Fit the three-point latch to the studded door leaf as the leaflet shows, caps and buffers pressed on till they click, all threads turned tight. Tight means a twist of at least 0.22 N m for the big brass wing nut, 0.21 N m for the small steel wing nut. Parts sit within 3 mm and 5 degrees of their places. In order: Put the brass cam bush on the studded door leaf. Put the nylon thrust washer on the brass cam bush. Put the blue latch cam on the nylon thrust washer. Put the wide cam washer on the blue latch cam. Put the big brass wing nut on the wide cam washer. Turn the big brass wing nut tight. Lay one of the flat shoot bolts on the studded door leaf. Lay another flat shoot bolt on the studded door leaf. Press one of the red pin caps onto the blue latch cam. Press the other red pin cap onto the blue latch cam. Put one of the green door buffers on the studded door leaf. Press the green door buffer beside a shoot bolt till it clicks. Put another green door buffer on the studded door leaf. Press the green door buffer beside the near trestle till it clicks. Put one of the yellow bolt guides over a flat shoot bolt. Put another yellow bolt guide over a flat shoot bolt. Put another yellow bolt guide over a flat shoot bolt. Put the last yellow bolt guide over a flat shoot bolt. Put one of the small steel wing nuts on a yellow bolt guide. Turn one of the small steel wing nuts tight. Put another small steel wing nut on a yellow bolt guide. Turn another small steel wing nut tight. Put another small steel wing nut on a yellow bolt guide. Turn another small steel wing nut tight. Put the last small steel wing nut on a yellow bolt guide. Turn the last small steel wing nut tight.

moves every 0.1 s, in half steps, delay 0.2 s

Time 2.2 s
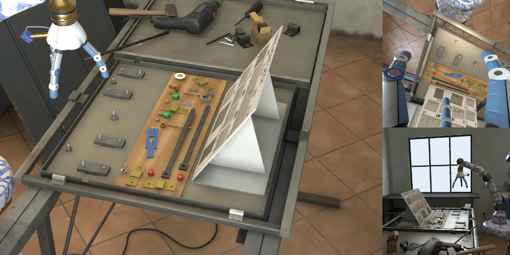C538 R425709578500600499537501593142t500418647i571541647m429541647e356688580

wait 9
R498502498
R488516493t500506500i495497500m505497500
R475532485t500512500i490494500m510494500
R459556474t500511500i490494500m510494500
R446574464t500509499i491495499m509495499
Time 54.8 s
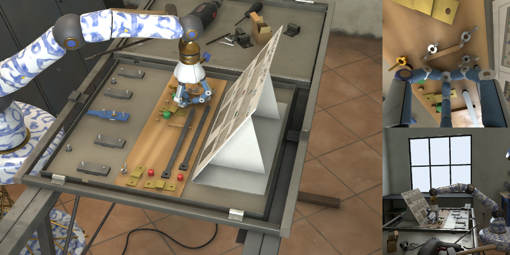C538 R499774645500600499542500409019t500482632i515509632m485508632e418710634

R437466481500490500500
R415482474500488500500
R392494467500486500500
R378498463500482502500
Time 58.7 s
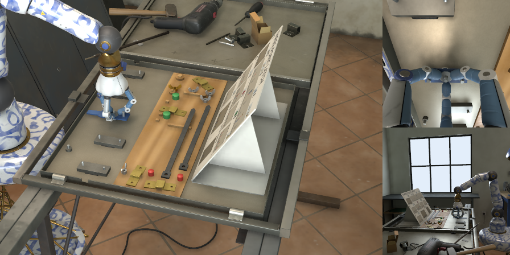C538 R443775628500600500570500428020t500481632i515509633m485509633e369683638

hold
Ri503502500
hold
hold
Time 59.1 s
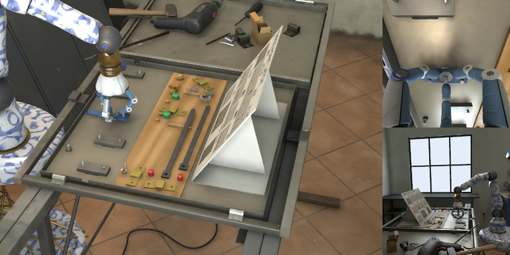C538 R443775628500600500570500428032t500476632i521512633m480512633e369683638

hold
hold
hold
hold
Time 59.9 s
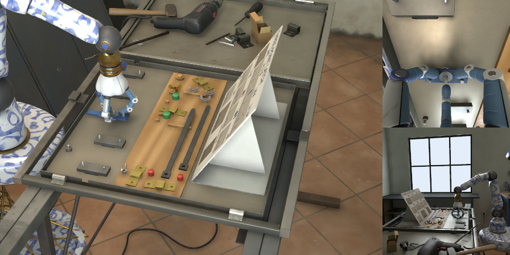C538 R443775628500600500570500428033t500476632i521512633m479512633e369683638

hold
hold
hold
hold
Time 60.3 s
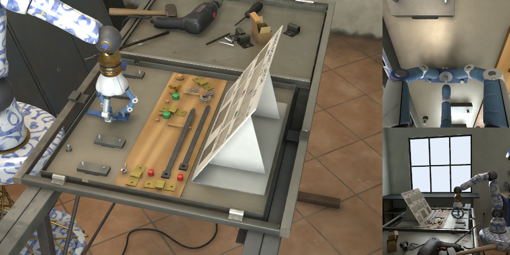C538 R443775628500600500570500428033t500476632i521512633m479512633e369683638

hold
hold
hold
hold
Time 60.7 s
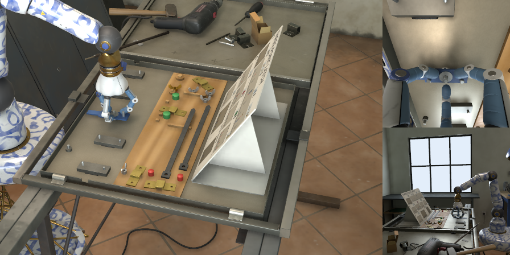C538 R443775628500600500570500428033t500476632i521512633m479512633e369683638

R500492500
R500484500
R500476500
R502470500500496500500
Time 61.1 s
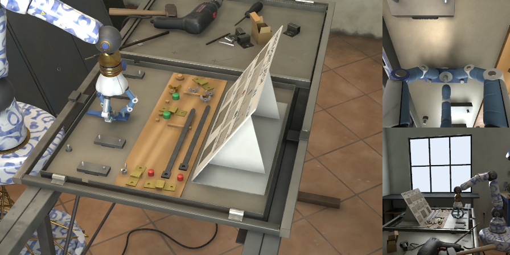C538 R443774628500600500570500428033t500476632i521512633m479512633e368683638

R510468508500484500500
R521468517500470500500
R537480528500448502500
R552492536500428502500
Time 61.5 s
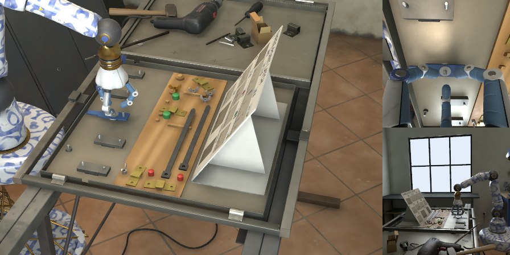C538 R444769629501600500573499432033t500476632i521512633m479512633e367682639

R564500545502410500500
R570500551502400498500
R575500555502396498500
R577500555500394498500e579532474
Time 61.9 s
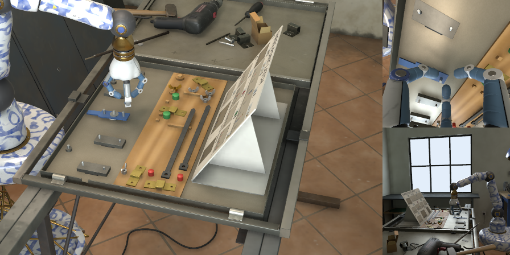C538 R456766637500600500598501483033t500476632i521512633m479512633e380685635

R575502555500394498500
R574502553502394498500
R575500555502394498500
R574502553500396498500
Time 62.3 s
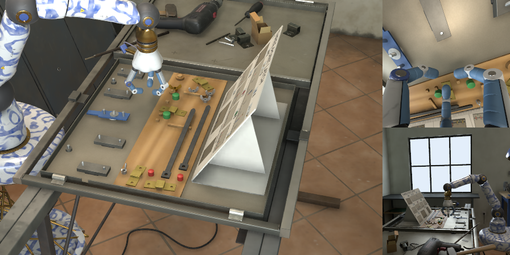C538 R470766647499600500588501548033t500476632i521512633m479512633e392691631

R566506547500406498500
R558510541500418498500
R543512532500438498500
R531514523500456498500
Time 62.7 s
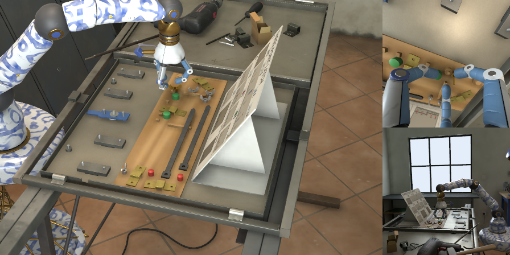C538 R485767658498600500533501594033t500476632i521512633m479512633e409702631

R517510511500476498500
hold
hold
hold
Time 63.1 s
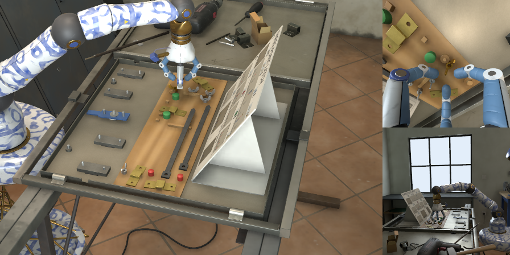C538 R492769663498600499499501600033t500476632i521512633m479512633e417709634

hold
R500504500500500498500t500506500i496497500m504497500
R500510502500498496500
R498516502t500505500i496497500m504497500
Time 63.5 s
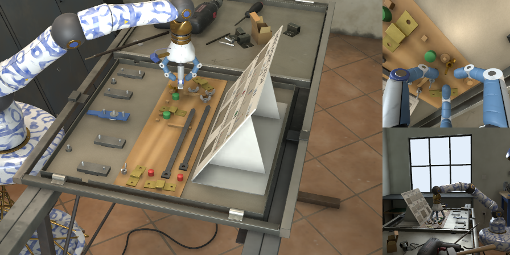C538 R492769663499600499499501600033t500476632i521512633m479512633e417709634

R500518500t500503500i495498500m505498500
R500518500t500503500i495498500m505498500
R500514500t500503500
Rt500501499i497498498m503498498
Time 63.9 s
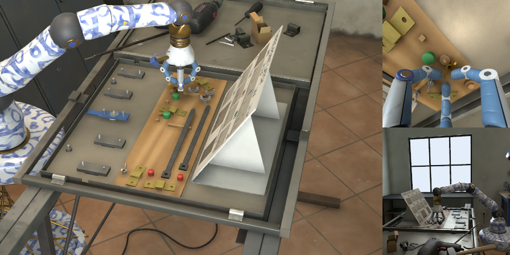C538 R492772663501600499498501600020t500482632i516509633m484509633e417709633

Rt500506496i490494493m510494493
Rt500501500i498499499m502498499
Rt500504498i495497497m505497497
Rt500498503i506503504m495503504
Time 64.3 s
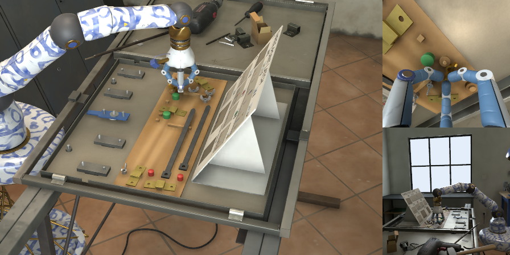C538 R492774663501600499498501600005t500487630i508505629m492505629e417709633

Rt500500502i501500503m499501503
Rt500498502i499499503m501499503
Rm503498501
Ri496497500m504498500
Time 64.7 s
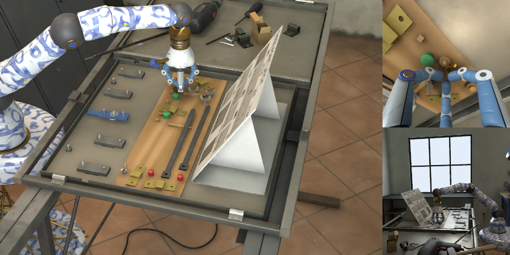C538 R492774663501600499498501600008t500486633i510506633m490506632e417709633

Ri495497500m504498500
Rt500502499i499499499m501500499
Rt500504498i496498497m504498497
Ri496498496
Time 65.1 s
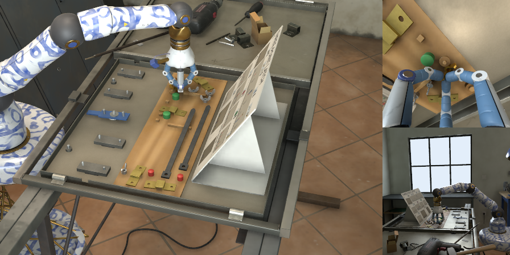C538 R492774663501600499498501600004t500485633i507503634m493504633e417709633

Ri497499497m503498498
hold
Rm503499498
Ri497498498
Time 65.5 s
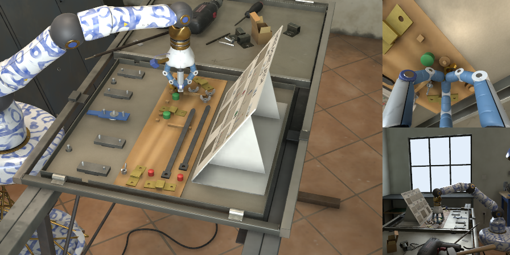C538 R492774663501600499498501600002t500487632i507504632m494503632e417709633

hold
R500500502m503498498
R498498510i496498497
R497496518
R497496524
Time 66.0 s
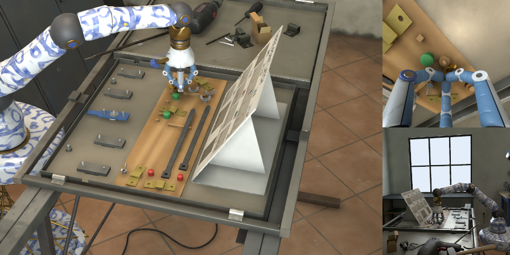C538 R492774664501600499498501600002t500488632i507504632m494503632e417709633

R497498522t500503499
R499502514
R498504506
Rm504498497
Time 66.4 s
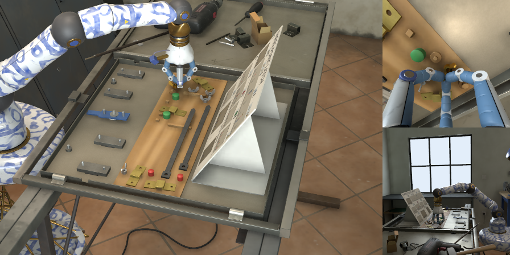C538 R491773668501600499498501600002t500488632i507504632m494503632e417709635

hold
Ri496497497
hold
hold
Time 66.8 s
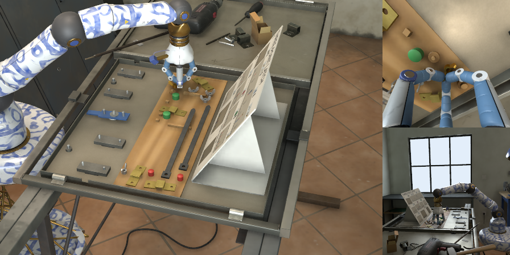C538 R491774669501600499498501600002t500488632i507504632m494504632e417709635

Rt500501500i498499499m502499499
Rt500501500i499500500m501500500
Rt500499500i501501500m499501500
Rt500498500i502501500m498501500
Rt500497500
Rt500497500i503501500m497501500
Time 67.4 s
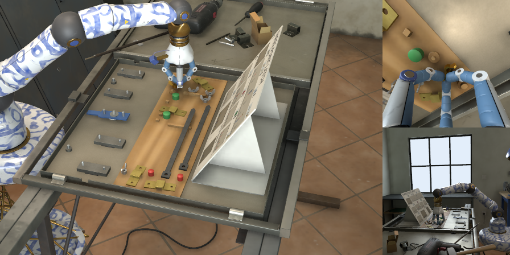C538 R491774669501600499498501600003t500488632i507504633m493504633e417709635

Rt500496500i506504500m494504500
Rt500498500
Rm496503500
Ri502501500
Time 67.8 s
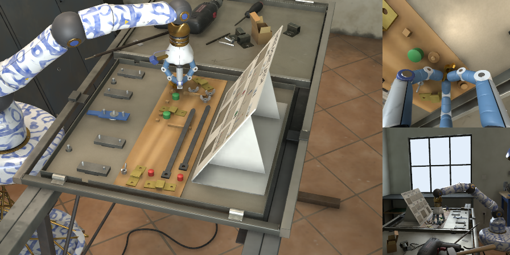C538 R491774669501600499498501600010t500484632i510506633m490506632e417709635

Rm499500500
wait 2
R500494500498500500500t500497500i503501500m497502500
R500488500496502502500
R498484500
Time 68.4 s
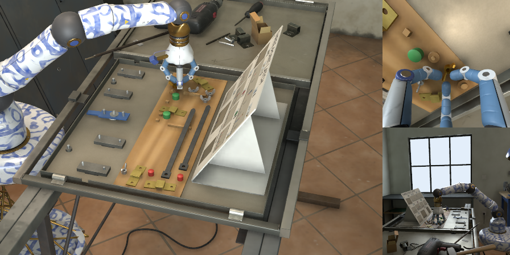C538 R491774669501600499498501600018t500483632i514509633m486508632e417709635

R500484500i501501500
R500480500
R500480500
R494488500500496500500
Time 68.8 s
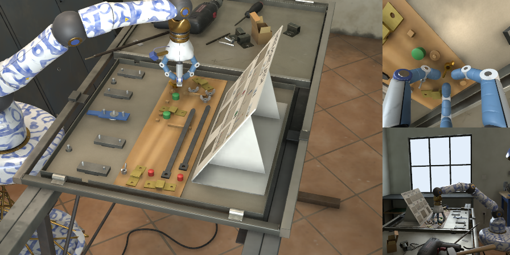C538 R491770669500600498499502600024t500480632i517510633m483510632e417709637

R488496499500492500500
R486502497500490500500
R488504497500492500500
R492502498
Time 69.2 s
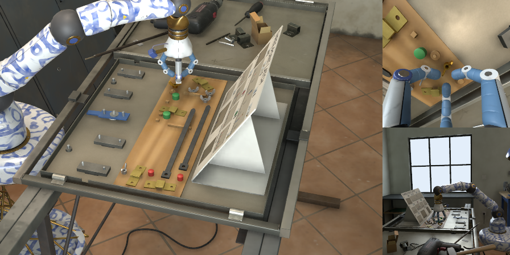C538 R489769668500600498494502600024t500480632i517510633m483510632e416707636

R496500500500498500500
hold
hold
hold
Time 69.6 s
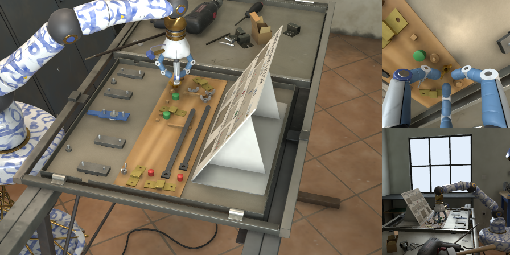C538 R488769668500600498492502600024t500480632i517510633m483510632e415706635

R500508500502498502500
R498516498
R498522498
R500522500
R500522500
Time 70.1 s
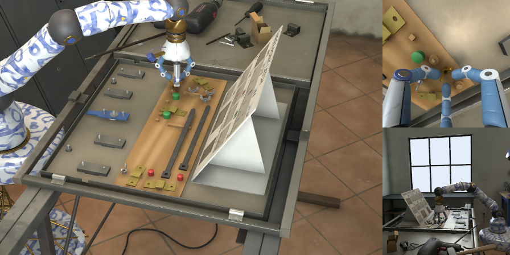C538 R488771668499600498491501600024t500480632i517510633m483510632e415707635

R500516500
R500508498
hold
R500500500
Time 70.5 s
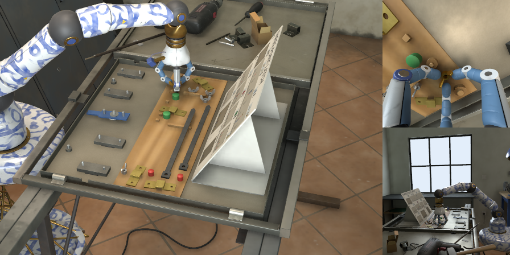C538 R488775668499600499491501600024t500480632i517510633m483510632e416707634

hold
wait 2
Rt500505500i496497500m504497500
hold
Rt500505500i496497500
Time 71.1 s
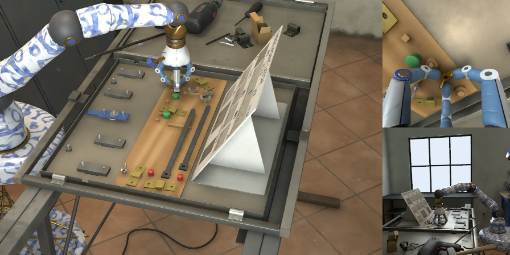C538 R488776668499600499491501600022t500481632i516510633m484510632e416707634

Rt500504500i495498500m504498500
Rt500499500i495497500m504498500
Ri500500499m504498500
Rm504497500
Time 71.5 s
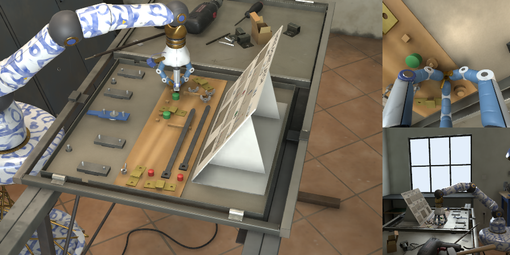C538 R488776668499600499491501600013t500485633i513508633m488507633e416707634

Rt500501500i498498499m500500499
Rt500504498i493496497m503498497
Rt500507497i490494495m506496495
Rt500504497i494496496m504498497
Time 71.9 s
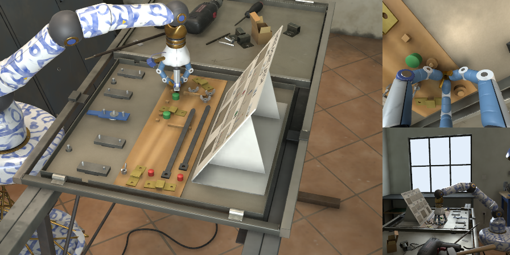C538 R488776668499600499491501600011t500484633i512507633m490506632e416707634

Rt500504498i496496497m503498498
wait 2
R500494500
R500486500
R500476500
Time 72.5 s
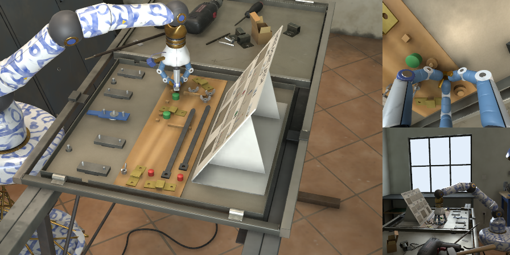C538 R488775668499600499491501600010t500484633i510507633m490505632e416707634

R498468498t500504497i495495496m504498498e496498494
R485462487500502500500
R471462471500508500500t500506496i494494495m505497497
R448474456500514500500
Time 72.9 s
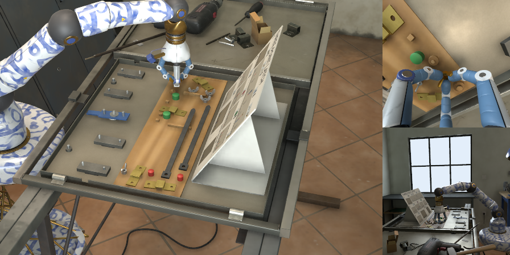C538 R488771668500600499491501600010t500484633i510507633m490505632e415707634

R431488441500518500500t500507496i493494494m506497496
R414494424500522500500
R404496414500524500500t500507495i492493493m507496495
R398498409500524500500t500508494i491492492m508495494
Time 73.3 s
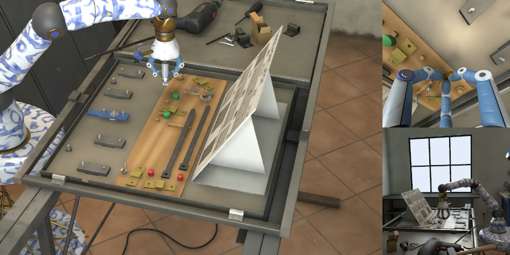C538 R478766660500600498500502600010t500484633i510507633m491505632e404698629

R400498410500526502500i490492491
R408500418500524502500t500509494
R421504430500520502500
R439510445500516502500
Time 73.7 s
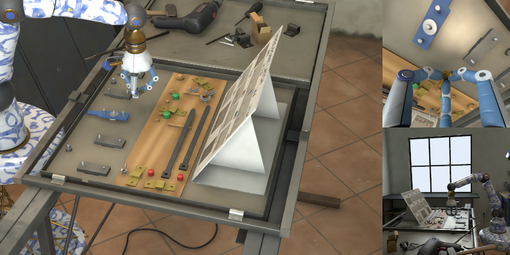C538 R458766641501600499518501598010t500484633i510506633m491505632e380686629

R458512460500512502500
R477508479
hold
hold
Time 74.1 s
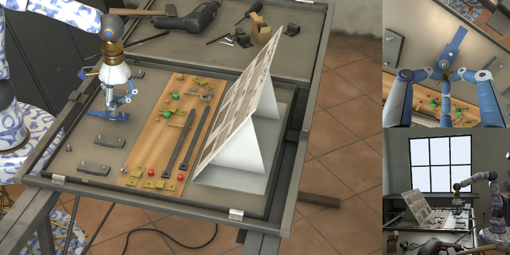C538 R444768629501600499530501595010t500484633i510506632m491505632e367682638

hold
hold
R500504500494496500500i491491492
R498506502490492498500
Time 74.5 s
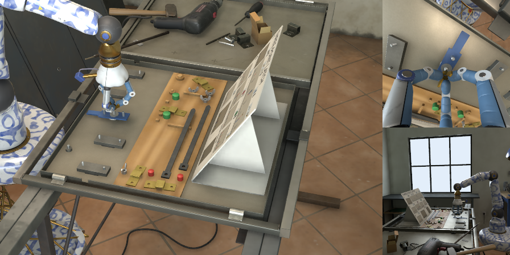C538 R444768629500600499530501595010t500484633i510506632m491505632e367682638

R496508502488492499500
R494506502488492499500t500508494i492492492m506496496
R498504500492494498500t500507495i494493494m504497497
R498502500
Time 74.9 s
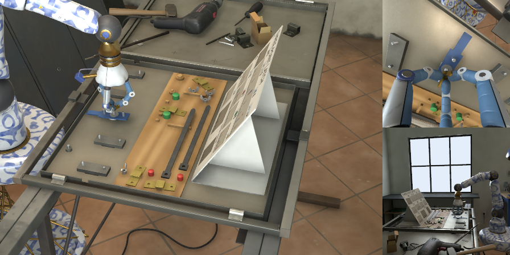C538 R443769629501600493526506596010t500484633i510506633m491505632e366682639

R500502500
R500502500
hold
hold
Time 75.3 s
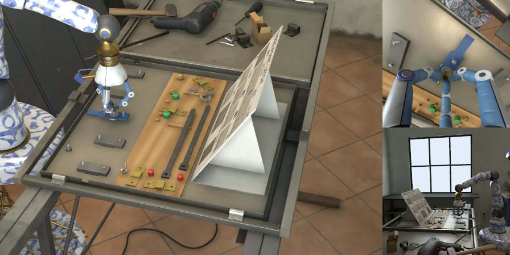C538 R443770629502599490524509597010t500484633i510506632m490505632e365682640

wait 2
R502500502500502498500
R502504502
R500506500
R500506500
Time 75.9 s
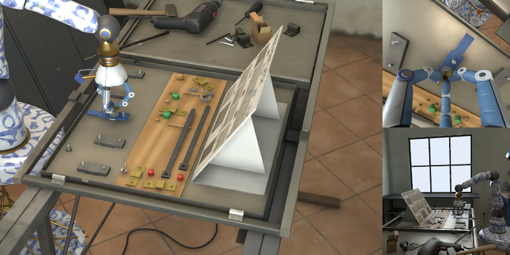C538 R443771629502599490525509596010t500484633i510506632m490505632e365682640

R500506500
R500508500i495492494m504497498
R500508500
Ri495492495
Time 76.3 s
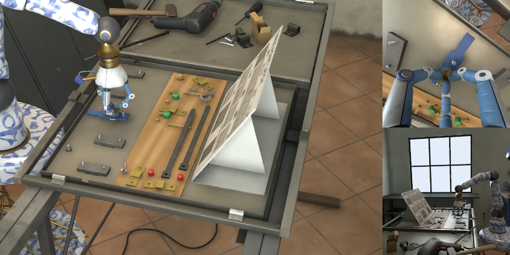C538 R443772629502599490525509596010t500484633i510506632m490505632e366682639

Rt500508494i494491494m505497497
Rt500509493i493491493m506496496
Rt500510493i492490492m507495495
Rt500509493
R500500500
Rm507495496
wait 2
Rt500506496i495494496m504497497
Rt500501499i499499499m501500499
Rt500499500i501500500m499500500
Rt500498500i502501500m498501500
Rt500497500
Rt500497500i503502500m497502500
Rt500493500i509505500m492505500
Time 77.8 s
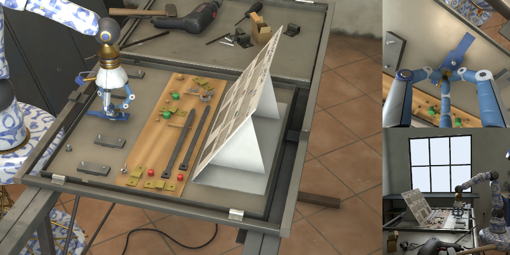C538 R443773629503599490525509596011t500483633i511506632m490504632e366682639

Rt500489500i514508500m487508500
Rt500488501i514508501m486509501
Rt500493501i509505501
hold
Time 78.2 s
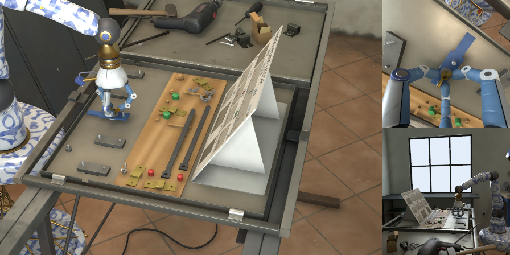C538 R443773629502599490525509596028t500475633i519511632m482509632e366682639

Rt500500499
R500498498504496502500
R498492494512490505500
R491490486516486507500
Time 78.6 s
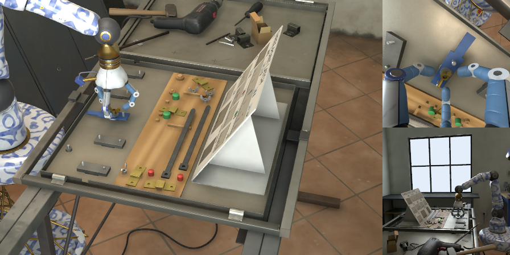C538 R443773629502599490525509596047t500468633i527516633m473515633e366682639

R479494477
R483498473504496502500
R505498474
R532500491
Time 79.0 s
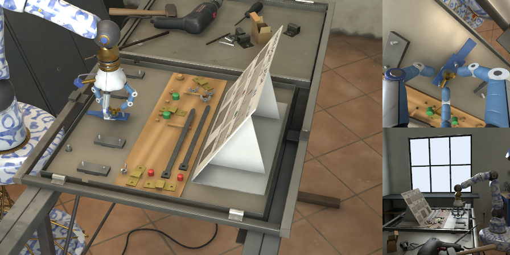C538 R441771627499600498517502598047t500468632i527516633m472515633e366682638

R545502524m501498499
R534500551
R496500548i498501500
R461500530
